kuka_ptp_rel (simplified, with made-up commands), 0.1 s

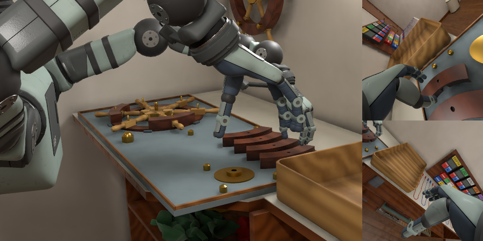R joints 171 65 45 96 83 -19 -68, 442 -412 240, 0 1 -100, 100 7 0, 81, tips 13 -10 103, 18 89 104, 3 90 105, -11 90 102. L joints 114 -3 4 42 -42 -43 -22, 651 29 68, -1 0 -100, -44 90 0, 43, tips 13 -11 105, 20 -67 105, 6 -68 106, -8 -34 55. Torso joints 628. Base. Camera 267 -1051 438, 11 96 -27, 99 -14 -7

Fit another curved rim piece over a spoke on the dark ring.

L: PTP_REL {A1 -0.76, A2 -0.19, A3 0.31, A4 -0.85, A5 0.43, A6 -0.20, A7 -0.14}
L: GRIP(43.2)
